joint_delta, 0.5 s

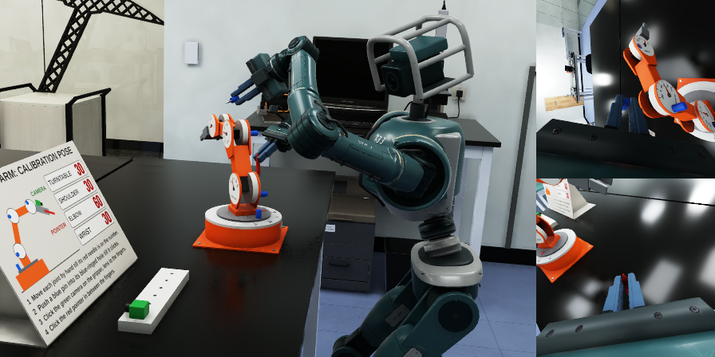R joints 39 64 -20 125 -96 64 1, 469 -206 129, 57 58 -58, 71 -70 1, 11. L joints 115 39 -66 109 -103 89 -40, 485 108 348, 77 -23 -59, -55 22 -81, 12. Torso joints 346. Base. Camera 198 1745 546, 12 -96 -24, -99 -13 4

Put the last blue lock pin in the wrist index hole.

R500500500500500500500490 L489358415549341454526488
